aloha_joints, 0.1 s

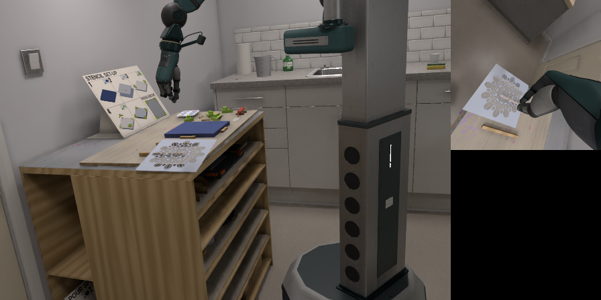R joints -78 55 75 35 -36, 200 605 1054, 29 -33 -90, -29 87 -41, 0, tips 15 40 124, 16 55 126, 7 44 71. Torso joints 842. Base. Camera -869 1216 1227, 77 -57 -28, -61 -79 -9
[-1.356, 0.956, 1.315, 0.603, -0.621, 0.00, 0.015, 0.040, 0.124, 0.016, 0.055, 0.126, 0.007, 0.044, 0.071, 0.842, 0.000, 0.000, 0.000]

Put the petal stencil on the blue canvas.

[-1.318, 0.974, 1.306, 0.625, -0.268, 0.07, 0.015, 0.030, 0.124, 0.015, 0.064, 0.126, 0.007, 0.044, 0.074, 0.842, 0.000, 0.000, 0.000]
